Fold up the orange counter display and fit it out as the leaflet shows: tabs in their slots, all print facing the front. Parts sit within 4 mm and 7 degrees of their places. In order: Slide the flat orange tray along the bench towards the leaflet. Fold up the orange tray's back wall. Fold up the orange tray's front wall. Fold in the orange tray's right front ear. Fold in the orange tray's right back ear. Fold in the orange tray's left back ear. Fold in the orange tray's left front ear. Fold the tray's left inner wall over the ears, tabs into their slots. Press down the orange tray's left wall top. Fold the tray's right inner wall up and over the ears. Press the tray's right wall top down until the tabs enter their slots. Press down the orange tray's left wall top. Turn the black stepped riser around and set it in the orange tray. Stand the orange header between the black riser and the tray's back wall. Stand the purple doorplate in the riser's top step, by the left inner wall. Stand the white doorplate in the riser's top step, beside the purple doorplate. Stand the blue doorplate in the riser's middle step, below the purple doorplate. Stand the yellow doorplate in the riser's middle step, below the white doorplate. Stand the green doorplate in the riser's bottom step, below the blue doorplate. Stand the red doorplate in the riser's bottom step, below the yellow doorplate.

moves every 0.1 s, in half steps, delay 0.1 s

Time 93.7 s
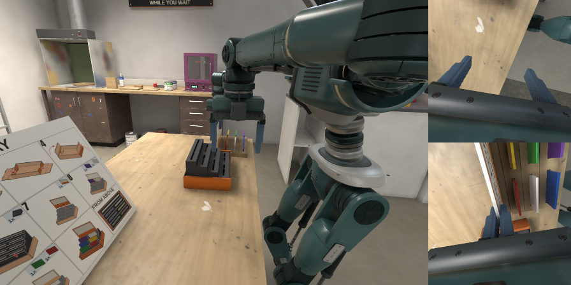C521 R503575489500600500599500486005e551505547 L511553372500600500600500494094e539494303

R491436478e482470487
R477420451502498501500
R464412427
R459416409501496498500
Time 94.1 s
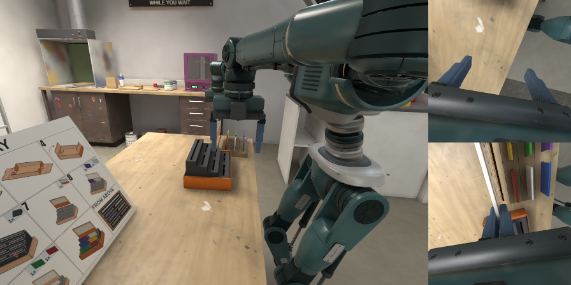C521 R499558479500600501599501487005e543498541 L511553372500600500600500494094e539494303

R459428400500496500500
R464454387500496500500
R465478374500496500500e426476400
R463488369500496500500
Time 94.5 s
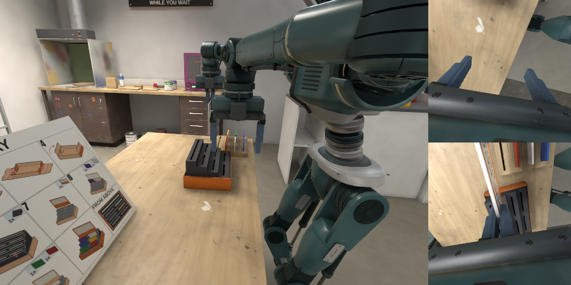C521 R492547459500600501599500490005e527492522 L511553372500600500600500494094e539494303

R461488370499496502500
R457488373499496502500
R457492382
R467510413499498502500
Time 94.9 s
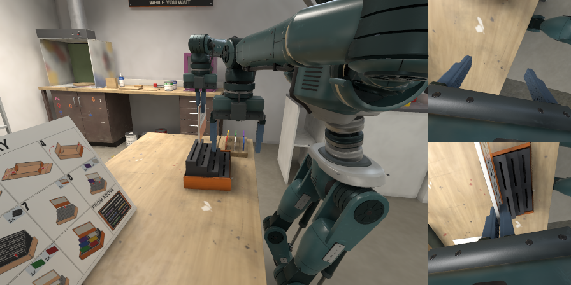C521 R484545432500600501600500492005e516490497 L511553372500600500600500494094e539494303

R480528450
R491534482
R496530498
R500518500
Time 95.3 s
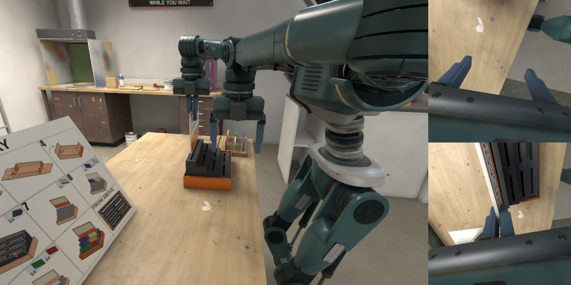C521 R480551422500600500600500493005e514494490 L511553372500600500600500494094e539494303

hold
hold
hold
R500502500503500499500
R500504500504500497500
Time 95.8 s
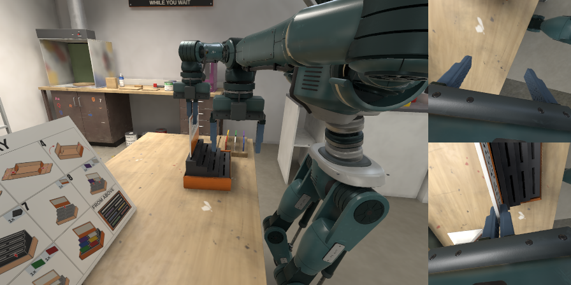C521 R480552422500600500600500493005e514494490 L511553372500600500600500494094e539494303

R500506500
R502508501
R504506500
R504504500
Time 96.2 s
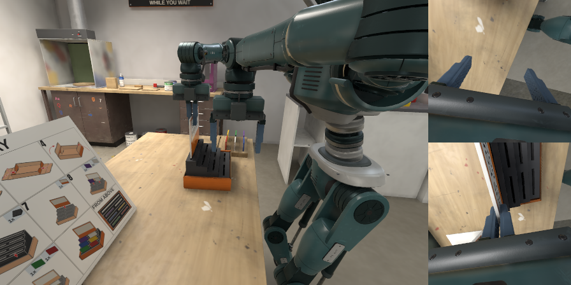C521 R481553422501600502600499493005e514495489 L511553372500600500600500494094e539494303

R501502498
R499504497
R498506499
R498510504497500501500
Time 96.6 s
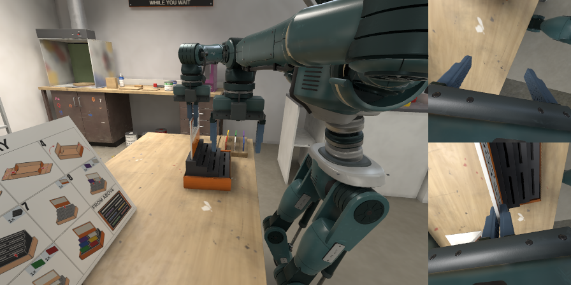C521 R481554421501600502600499493005e514495489 L511553372500600500600500494094e539494303

R500512504
hold
L498500499
hold
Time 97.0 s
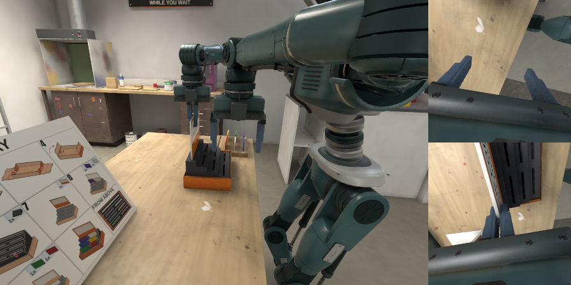C521 R481554422500600500600500493005e514495491 L511553372500600500600500494094e539494303

hold
R499504502
R499498502
R499490502
R500484500
R501486498
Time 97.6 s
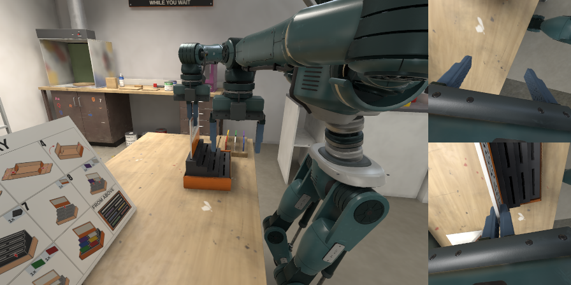C521 R481552422500600501600500493005e514494490 L511553372500600500600500494094e539494303

hold
hold
hold
R500498500497500501500
R500498500496500500500
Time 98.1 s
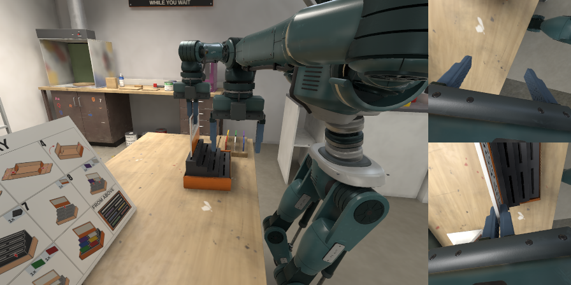C521 R481551422500600500600500493005e514494491 L511553372500600500600500494094e539494303

R499502502
R499506502
R497506501
R496504500
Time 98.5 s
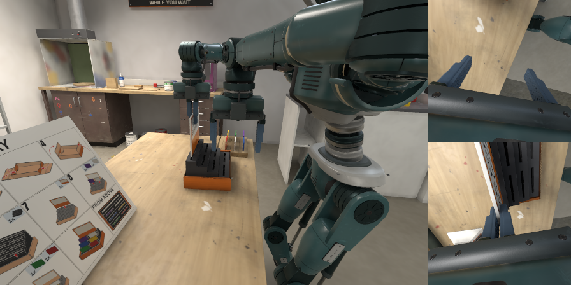C521 R481552422500600499600500493005e514495491 L511553372500600500600500494094e539494303

R496502503
R501504503
R504510502
R502516496502500501500
